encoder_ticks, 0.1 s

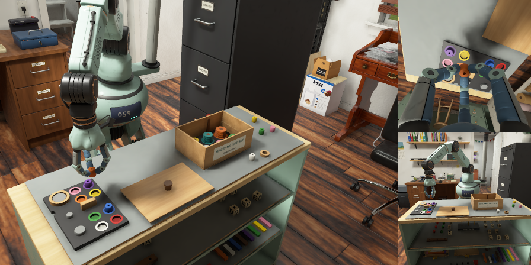R joints 32 42 76 6 55 -28, 496 -315 913, 0 0 -100, 99 -12 0, 17, tips 0 -17 146, 14 8 146, -14 7 146. Torso joints 267. Base. Camera 1259 -538 1506, -67 53 -52, 59 81 6
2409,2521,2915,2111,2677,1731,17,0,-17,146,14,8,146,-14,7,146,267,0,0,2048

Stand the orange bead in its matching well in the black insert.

2434,2577,2859,2111,2674,1695,2,0,-9,142,3,2,141,-2,0,140,267,0,0,2048
